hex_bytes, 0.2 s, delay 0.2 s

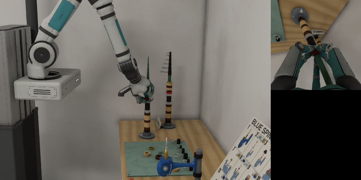R 60 480 1729, 37 75 55, 42 -66 62, 24, tips 0 -20 145, 17 -7 146, 12 14 145, -11 19 147, -21 -6 147. Camera 681, 0 25 97, 100 -1 0

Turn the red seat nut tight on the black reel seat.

80F7F9802800706917F0E8008008008008008007FE80F8027F17FE800800800800
